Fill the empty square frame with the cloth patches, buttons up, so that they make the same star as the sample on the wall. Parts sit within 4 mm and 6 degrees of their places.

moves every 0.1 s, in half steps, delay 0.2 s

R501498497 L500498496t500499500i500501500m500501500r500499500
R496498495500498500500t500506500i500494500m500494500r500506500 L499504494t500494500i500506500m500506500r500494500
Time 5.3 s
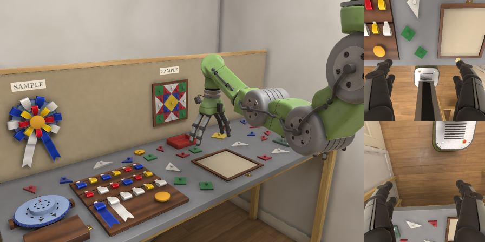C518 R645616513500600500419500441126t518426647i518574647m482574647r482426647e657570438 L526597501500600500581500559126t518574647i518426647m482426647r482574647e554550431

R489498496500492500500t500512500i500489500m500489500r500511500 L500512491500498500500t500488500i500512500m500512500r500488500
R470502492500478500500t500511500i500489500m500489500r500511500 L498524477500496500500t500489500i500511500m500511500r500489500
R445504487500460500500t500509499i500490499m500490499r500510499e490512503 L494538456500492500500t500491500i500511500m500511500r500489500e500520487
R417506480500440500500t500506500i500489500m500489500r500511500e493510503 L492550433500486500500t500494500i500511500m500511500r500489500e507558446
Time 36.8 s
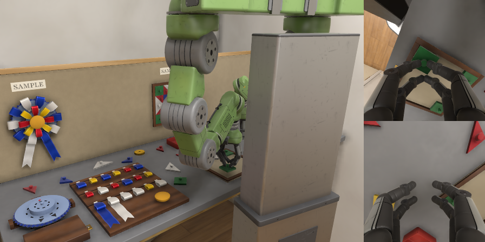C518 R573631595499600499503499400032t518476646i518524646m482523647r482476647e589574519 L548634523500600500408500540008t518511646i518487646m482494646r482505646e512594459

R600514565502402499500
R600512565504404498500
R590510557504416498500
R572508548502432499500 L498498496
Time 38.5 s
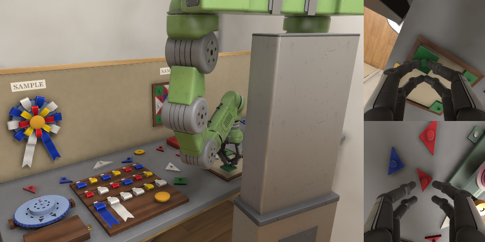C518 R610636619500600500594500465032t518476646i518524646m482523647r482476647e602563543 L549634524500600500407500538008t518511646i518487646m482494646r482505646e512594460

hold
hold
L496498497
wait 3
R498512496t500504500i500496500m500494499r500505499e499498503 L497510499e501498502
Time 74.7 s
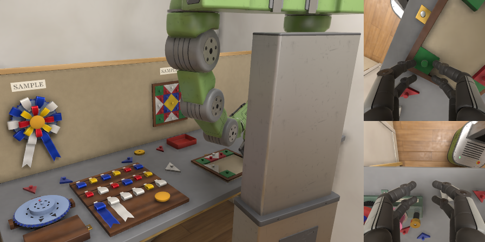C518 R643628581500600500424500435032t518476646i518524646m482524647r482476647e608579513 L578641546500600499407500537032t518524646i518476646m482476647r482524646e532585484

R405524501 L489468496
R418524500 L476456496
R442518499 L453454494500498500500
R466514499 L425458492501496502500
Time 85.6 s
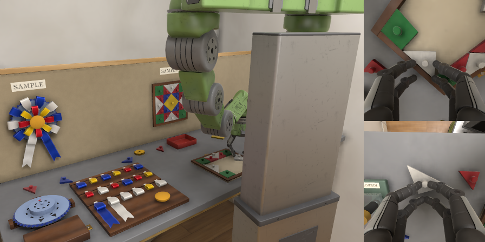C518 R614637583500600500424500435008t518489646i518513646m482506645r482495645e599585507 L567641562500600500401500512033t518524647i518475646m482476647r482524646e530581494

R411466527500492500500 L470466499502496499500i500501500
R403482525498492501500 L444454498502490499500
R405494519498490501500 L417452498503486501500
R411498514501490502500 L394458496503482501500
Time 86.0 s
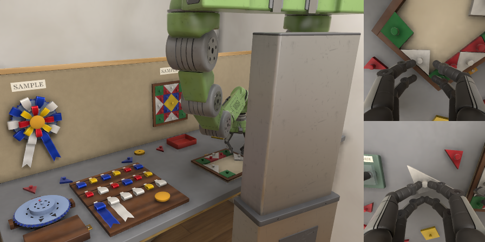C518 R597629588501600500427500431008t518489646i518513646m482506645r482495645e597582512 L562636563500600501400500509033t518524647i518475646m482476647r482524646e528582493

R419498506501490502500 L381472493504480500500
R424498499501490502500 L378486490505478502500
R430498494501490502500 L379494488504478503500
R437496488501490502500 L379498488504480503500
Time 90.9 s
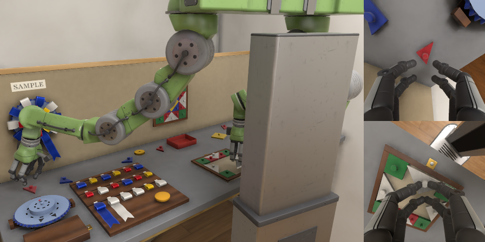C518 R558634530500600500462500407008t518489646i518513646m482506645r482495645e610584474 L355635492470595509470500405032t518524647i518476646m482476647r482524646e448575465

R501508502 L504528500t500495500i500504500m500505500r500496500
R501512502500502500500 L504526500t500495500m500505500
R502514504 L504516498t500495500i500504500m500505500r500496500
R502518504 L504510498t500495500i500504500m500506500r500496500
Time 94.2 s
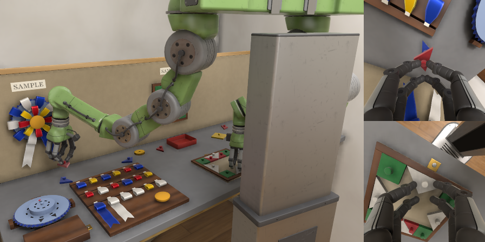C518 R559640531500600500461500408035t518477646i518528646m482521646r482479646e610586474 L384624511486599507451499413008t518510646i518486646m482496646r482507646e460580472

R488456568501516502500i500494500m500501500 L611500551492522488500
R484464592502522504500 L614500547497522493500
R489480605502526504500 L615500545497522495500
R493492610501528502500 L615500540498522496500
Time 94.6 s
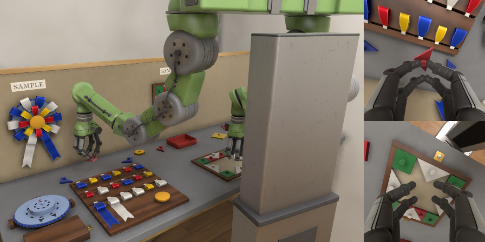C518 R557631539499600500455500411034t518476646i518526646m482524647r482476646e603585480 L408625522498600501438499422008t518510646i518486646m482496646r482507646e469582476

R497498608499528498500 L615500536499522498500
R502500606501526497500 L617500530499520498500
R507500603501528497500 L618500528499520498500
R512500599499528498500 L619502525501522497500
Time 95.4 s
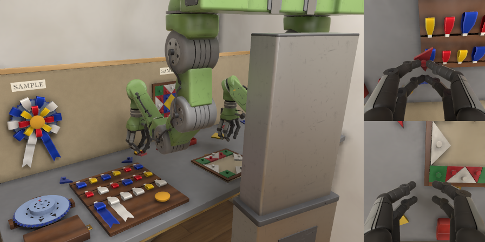C518 R557629585500600499423499436032t518476646i518524646m482524647r482476646e585582516 L457625536499600500416500445008t518510646i518486646m482496646r482507646e493588472

R542502582503528501500e503478565 L621510506505522502500
R547504579502526499500e506468568 L623510501510522502500
R554506576502526499500 L623512496515522504500
R557508572502528499500 L622510495520520504500
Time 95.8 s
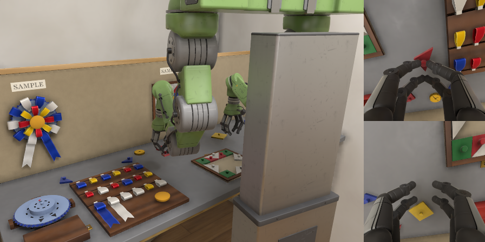C518 R565629605500600499411499454032t518476646i518524646m482524647r482476646e585578531 L483627539498600502409499460008t518510646i518486646m482496646r482507646e501589467

R563510570504528500500 L623510492522520505500
R570512566507528501500 L623512487524522504500
R576510561512528501500 L621510484521522503500
R581508557516528501500 L617508481518522500500
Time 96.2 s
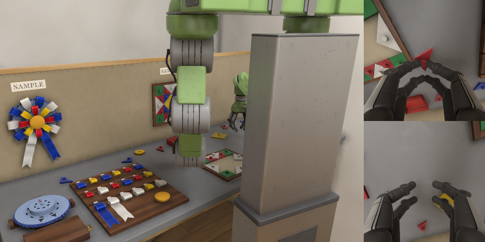C518 R578631622500600499404500473032t518476646i518524646m482524647r482476646e588572545 L510629539495599515403499474008t518510646i518486646m482496646r482507646e507595457

R587510551523528502500 L604508481513518498500
R592510549527528500500 L583506484508514498500
R597508544529528500500 L552504488504510498500
R598506542528528498500 L525504492
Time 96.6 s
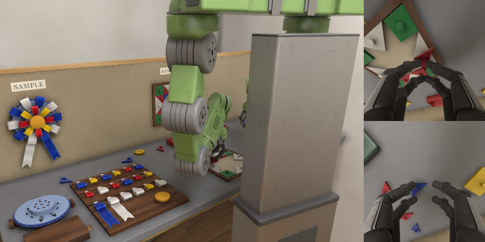C518 R596633635499600510400500494032t518476646i518524646m482524647r482476646e596569551 L535631536496596529401499489008t518510646i518486646m482496646r482507646e507597451

R587508533521524499500 L509502496501502497500
R572506525514518498500
R547504515510512497500
R522504505
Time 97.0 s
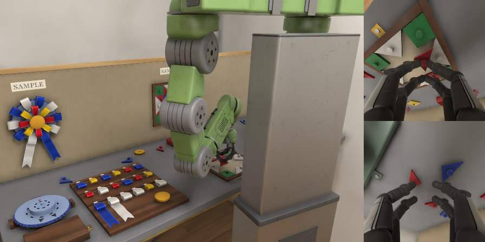C518 R617635645503596526401500514032t518476646i518524646m482524647r482476646e604570552 L543632534498595531400500494008t518510646i518486646m482496646r482507646e508597451

R506502499502502499500
hold
hold
hold
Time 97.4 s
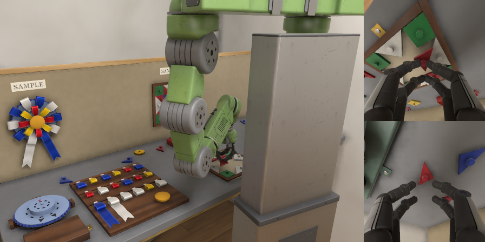C518 R624636647506595530402500519032t518476646i518524646m482524647r482476646e607569553 L542632535498595531400500494008t518510646i518486646m482496646r482507646e507597451

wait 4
R498496496
R496494495 L496500495
hold
hold
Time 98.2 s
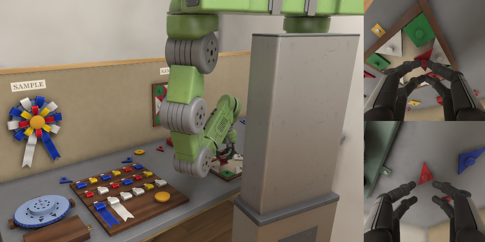C518 R624636647506595530402500519032t518476646i518524646m482524647r482476646e607569552 L542632535498595531400500494008t518510646i518486646m482496646r482507646e507597451

hold
R496512497t500503500i500497500m500496500r500503500 L497504495
R495524498t500504500i500496500m500495500r500504500 L497508493500502500500
R497522499t500504500i500496500m500495500r500504500 L496510491
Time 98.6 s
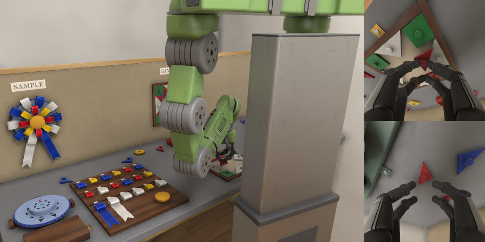C518 R624636647506595530402500519032t518476646i518524646m482524647r482476646e607570552 L542632534498595531400500494008t518510646i518486646m482496646r482507646e507597451

R497514499t500504500i500496500m500495500r500504500 L496514491
R498508496t500504500i500496500m500495500r500504500 L497518495
Rt500504500i500496500m500495500r500504500 L498520496
Rt500504500i500496500m500495500r500504500 L499518498
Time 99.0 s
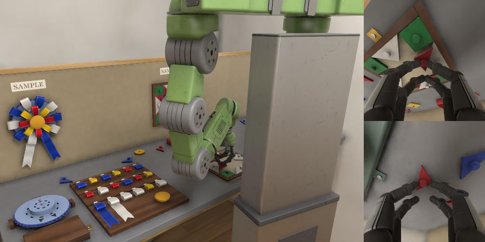C518 R623641647506595530402500519022t518481646i518519646m482518647r482481646e607569553 L541636533499595531400500495008t518510646i518486646m482496646r482507646e506598449

Rt500504500i500496500m500495500r500504500 L500514496
Rt500499500i500495500m500495500r500504500 L498508492
Ri500495500m500495500r500504500 L497504488
Ri500495500m500495500r500504500 L495500489
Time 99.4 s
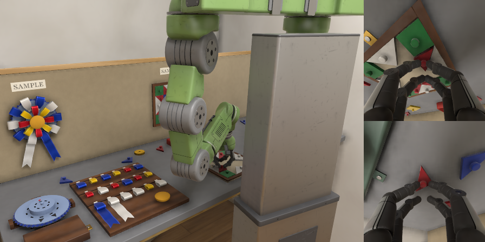C518 R623641647506595530402500519014t518485647i518516647m482512647r482486646e607569553 L541639533499595531400500495008t518510646i518486646m482496646r482507646e506598448

Ri500495500m500495500r500504500 L496500491
Ri500495500m500495500r500504500 L498500492
Ri500501500m500497500r500504500
Ri500501500r500505500
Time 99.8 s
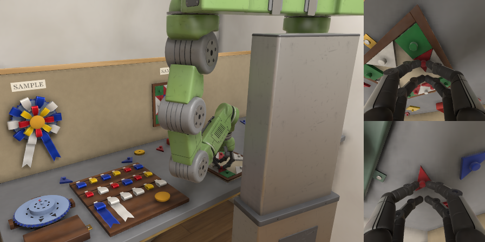C518 R623641648506595530402500519011t518482647i518510647m482506647r482490646e607569553 L541639531499595531400500495008t518510645i518486646m482496646r482507646e505598446

Rt500502499i500496499m500496498r500503499
Rt500507498i500489496m500489495r500508496
Rt500511496i500484493m500484491r500514492
Rt500512496i500484493m500483491r500516492
Rt500508497i500489495m500488494r500510495
Rt500504499i500493498m500493497r500506498
hold
R498496496t500505498 Lt500493497i500512495m500513494r500488494
R498486496t500507497i500492496m500491496r500509496 Lt500498499i500504498m500505498r500496498
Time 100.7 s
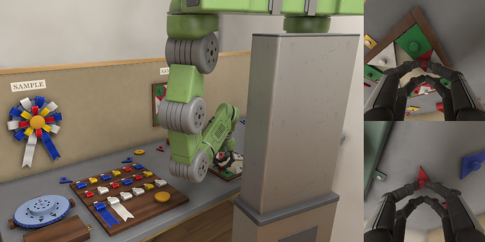C518 R623641648506595530402500519009t518483646i518508646m482504646r482492646e607569553 L541639531499595531400500495008t518510645i518486646m482496646r482507646e505598446

R496474495t500505498i500493497m500493497r500507497 Lt500501500i500499500m500499500r500501500
R481458493 Li500499500m500499500r500501500
R462448485500498500500 Lt500502500i500499500m500498500r500501500
R436448478500496500500t500506498i500492496m500492496r500508496 Lt500503500i500498500m500498500r500502500
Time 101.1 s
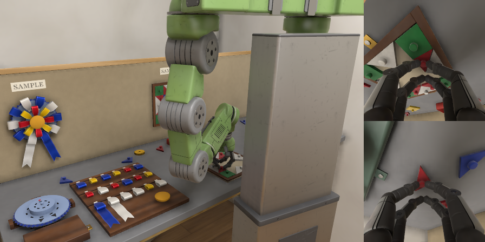C518 R623638647506595530402500519009t518483646i518508647m482504646r482492646e606570552 L541639531499595531400500495010t518510646i518485646m482495647r482508646e504598446

R414458468500492500500t500507498i500490496m500490495r500509496 Lt500506500i500494500m500493500r500507500
R402476458500492500500t500508497i500489495m500488494r500511495 Lt500506501i500491501m500487500r500509500
R401490452500492500500t500509496i500487494m500487493r500512494 L497498499i500491501r500508500
R406498448500490500500t500510496i500486493m500485492r500514493 L494488501t500503501i500492501
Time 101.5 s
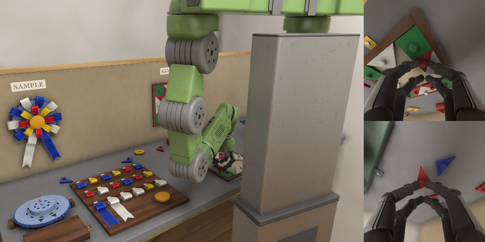C518 R610628643505595531401500516009t518483646i518508646m482504646r482492646e600574547 L541640531499595531400500495016t518514646i518483646m482492647r482511646e504598446

R410500443500490500500t500511496i500484493m500484492r500515493 L487476504500502500500i500494500
R417500438498492501500 L463460511498504501500i500501500
R421502434498492501500 L437452517496504502500i500505500
R428504428500490500500 L414456524496506500500i500507500
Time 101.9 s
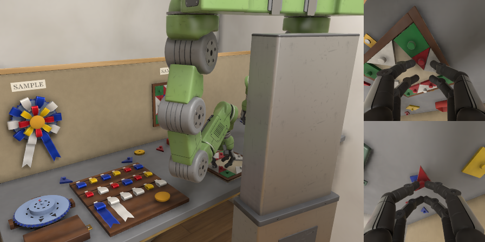C518 R589627633503595531400500509008t518484646i518508646m482504646r482493646e592581537 L539637531499595531400500496030t518519647i518473647m482481647r482519646e505598446

R432506424500490500500 L398466527494506501500
R439506420498492501500 L391480526495506503500i500503500
R447508417498492501500 L389492523495508503500
R453508412500490500500 L389498518495508503500i500501500
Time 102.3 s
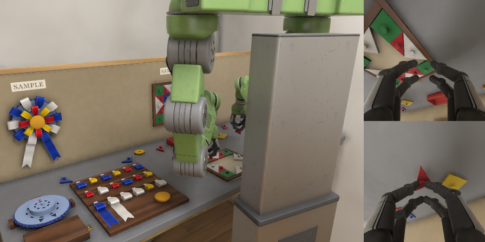C518 R573628617501595532400501503008t518484646i518508646m482503646r482493646e588587524 L522628537501596527400501500024t518519647i518479647m482481647r482519646e506596450

R457508407500490500500 L391500513495508503500
R464508402498492501500 L392500510495508503500
R471508399498492501500 L392500506493508503500
R476508396500490500500 L392500501493508503500
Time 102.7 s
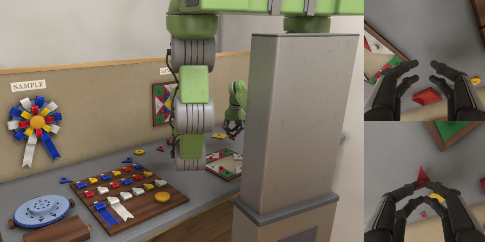C518 R562630599499595532400501496008t518484646i518508646m482503646r482493646e588591509 L498627541502597523400500506023t518519647i518480647m482481647r482519646e505595455

R482508393498490501500 L393500498495506503500
R489508403498492501500 L393500494495506503500
R494506423 L394500491493508503500
R498506450498496501500 L396498488493508503500
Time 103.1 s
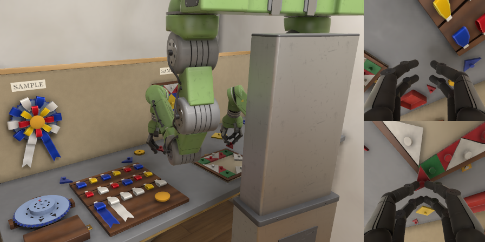C518 R556631576497595531401500489008t518484646i518508646m482503646r482493646e594594492 L474627542503598518401500512023t518519647i518480647m482481647r482519646e500592463

R499504476 L396498483495508503500
R500502491t500509496i500487493m500487493r500513494 L397500479495508503500
Rt500506498i500492496m500491496r500508497 L397500474493508503500
Rt500504498i500493497m500493497r500506497 L398502469493508503500
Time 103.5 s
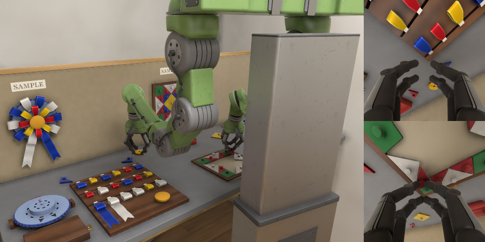C518 R555632564496595531401500486008t518484646i518508646m482503646r482493646e600594483 L451627539503599513402500519023t518519647i518480647m482481647r482519646e490589471

L399506466495508503500
Ri500493497r500507497 L401508461495508504500
L401510457494506505500
L400514453493506503500
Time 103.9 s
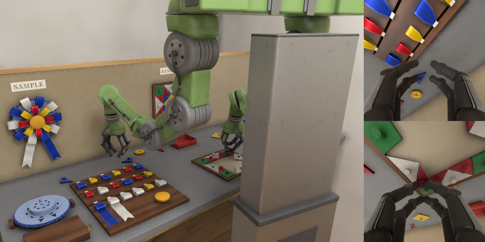C518 R555633564496595531401500486009t518483646i518508646m482504646r482492646e600594483 L428629533503600508403501525023t518519647i518480647m482481647r482519646e479584475

L401514450495508503500
L403514447495508504500
L407514445494508505500
L421512451495506504500
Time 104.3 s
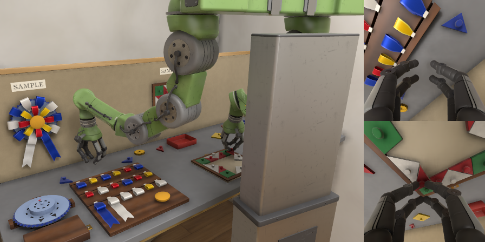C518 R555633564496595531401500486009t518483646i518508646m482504646r482492646e600594483 L405632523502600504405501530023t518519647i518480647m482481647r482519646e466579476

L438508459497504504500
L463506474497504504500
L485502487
L497500495
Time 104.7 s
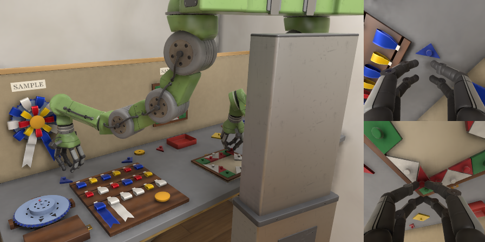C518 R555633564496595531401500486009t518483646i518508646m482504646r482492646e600594483 L387635513501600501406501535023t518519647i518480647m482481647r482519646e455574476

hold
hold
hold
hold
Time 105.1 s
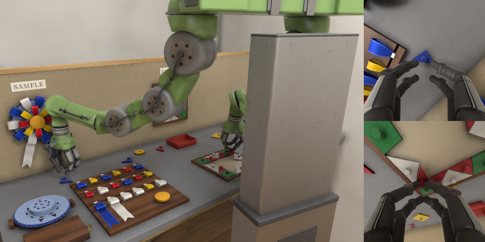C518 R555633564496595531401500486009t518483646i518508646m482504646r482492646e600594483 L385636511500600500407500536023t518519647i518480647m482481647r482519646e454573475

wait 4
R504500500 L507496501
R506502499
R504500500
hold
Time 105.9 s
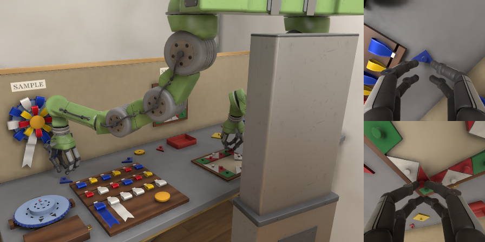C518 R555633564496595531401500486009t518483646i518508646m482504646r482492646e600594483 L385635511500600500407500536023t518519647i518480647m482481647r482519646e454573475

hold
R501502497 L502516499
R498504496500498500500 L502530499
R496508497 L504530498
